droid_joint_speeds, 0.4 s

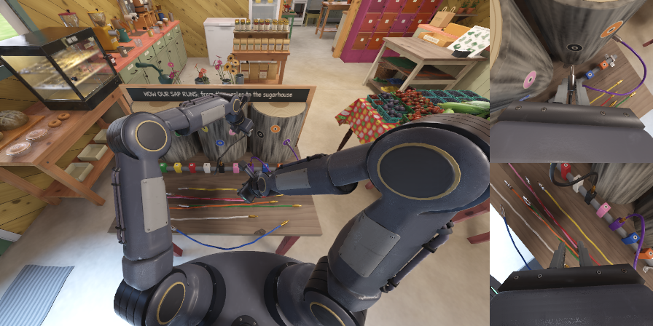R joints -45 26 -17 130 13 0 139, 397 10 201, 43 40 -81, 79 -61 11, 23. L joints -16 48 9 65 -20 47 -12, 650 -10 279, 37 -31 -87, -64 -77 0, 14. Torso joints 564. Base. Head 0 50. Camera 50 0 773, 64 0 -77, 0 -100 0

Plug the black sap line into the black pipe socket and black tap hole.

[0.00, 0.00, 0.00, 0.00, 0.00, 0.00, 0.00, 0.79, -0.03, 0.34, -0.05, -0.10, -0.04, -0.25, 0.04, 1.00, 0.000, 0.000, 0.000, 0.000, 0.00, 0.00]
